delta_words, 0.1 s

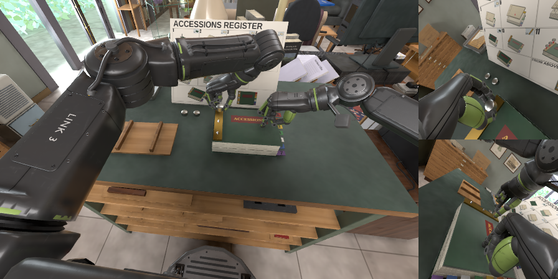R 170 360 379, -34 93 11, -88 -36 31, 0, tips 21 44 80, 17 47 124, 6 44 75, -10 40 66, -20 34 61. L 36 342 447, 0 100 0, 89 0 -46, 16, tips 15 -31 124, 24 -60 125, 6 -62 125, -10 -42 56, -22 -42 51. Base. Head 7 49. Camera 430, 0 75 66, 100 0 0

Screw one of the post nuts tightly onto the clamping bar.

R down 11 tipright 1t500500500i500501501m500499499r500500500l500500500 L left 1 down 4 away 1 tipaway 0 close 14t502484495i498508497m500508497r500500500l501500500 B500500500
